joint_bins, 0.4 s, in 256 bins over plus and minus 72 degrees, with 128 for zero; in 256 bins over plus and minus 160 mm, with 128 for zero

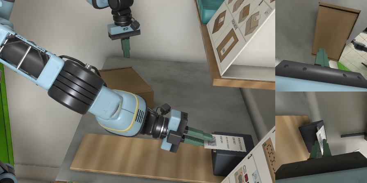R joints 94 56 -115 91 -16 -66 36, 624 -469 85, 87 -45 -21, 19 -9 98, 12. L joints 114 16 -98 82 87 -80 -25, 559 48 166, 13 -1 -99, -99 2 -13, 0. Torso joints 454. Base. Camera 78 -1292 694, 33 84 -43, 94 -35 4

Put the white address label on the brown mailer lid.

128 128 128 128 128 128 128 8 128 128 128 128 128 128 128 1 128 128 128 128
